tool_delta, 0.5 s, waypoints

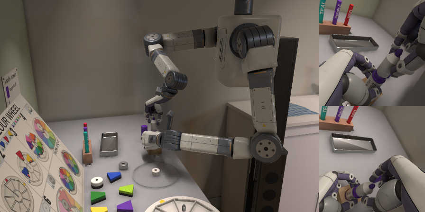R -27 420 1115, 0 100 0, -83 0 56, 19, tips 15 23 124, 15 71 125, 6 43 75, -10 40 66, -21 39 59. L -27 492 1107, 13 44 89, 99 0 -14, 23, tips 16 -28 124, 24 -66 125, 7 -66 125, -10 -43 56, -22 -41 51. Camera 568, 0 30 95, 100 0 0

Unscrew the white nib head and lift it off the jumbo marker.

R501500501500500531499t500500500i500500500m500500500r500500500l501500499 L500500501500500500485t504459479i498520493m499520491r500500499l501501501
